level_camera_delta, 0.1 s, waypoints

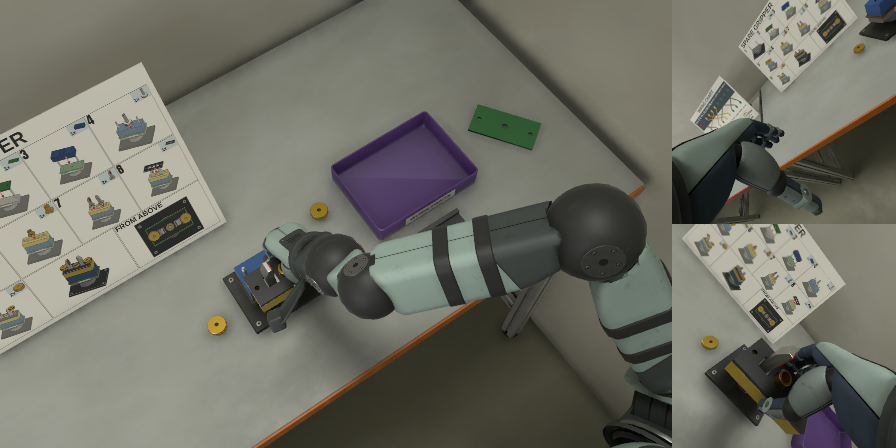R -107 893 374, -4 100 -3, -58 0 81, 44, tips 13 11 105, 17 68 105, 3 68 105, -11 67 102. L -277 868 -22, 0 100 0, 76 0 -65, 81, tips 13 10 103, 18 -89 104, 3 -89 105, -11 -90 102. Base. Camera 1039, -4 89 45, 100 5 0

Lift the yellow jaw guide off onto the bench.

R527560460500500500486t502536489i500478496m501490498r500496499 L499500501500500500500 B500500500
